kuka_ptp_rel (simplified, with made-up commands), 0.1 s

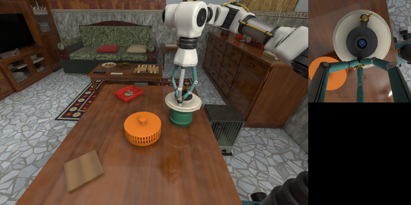R joints 129 62 -113 111 -75 90 93, 463 -253 159, 0 0 -100, -69 72 0, 8, tips 0 -9 199, 10 3 199, -9 8 199. Torso joints 258. Base. Camera 549 249 470, 4 -83 -56, -100 -5 0

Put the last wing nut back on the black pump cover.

PTP_REL {A1 -0.03, A2 0.02, A3 0.05, A4 0.01, A5 0.00, A6 0.04, A7 0.82}
GRIP(0.0)
SET_thumb({thumb_x 0.0, thumb_y -2.6, thumb_z 0.6})
SET_index({index_x 4.9, index_y -0.2, index_z 1.4})
SET_middle({middle_x -3.7, middle_y 3.3, middle_z 1.5})
